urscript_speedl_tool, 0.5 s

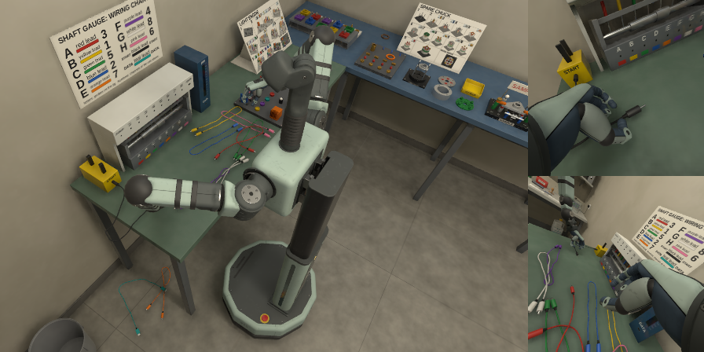R 18 1004 1188, -25 91 -33, -92 -33 -21, 14, tips 13 21 105, 13 58 105, 6 36 62, -8 34 55. L -329 1216 841, 25 86 44, 88 0 -48, 14, tips 14 -21 91, 14 -58 91, 5 -37 62, -8 -34 55. Base. Camera 2106, 7 79 62, 100 -8 0

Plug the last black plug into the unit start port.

speedl(in_tool([-0.001, -0.001, 0.000, 0.00, 0.00, 0.00]), a=5) # right
rq_move(210) # right
set_thumb([0.000, 0.000, 0.000]) # right
set_index([0.000, 0.000, 0.000]) # right
set_middle([0.000, 0.000, 0.000]) # right
set_ring([0.000, 0.000, 0.000]) # right
speedl(in_tool([0.002, -0.013, 0.062, 0.00, -0.04, 0.00]), a=5) # left
rq_move(210) # left
set_thumb([0.000, 0.000, 0.000]) # left
set_index([0.000, 0.000, 0.000]) # left
set_middle([0.000, 0.000, 0.000]) # left
set_ring([0.000, 0.000, 0.000]) # left
set_base([0.000, 0.000, 0.000])
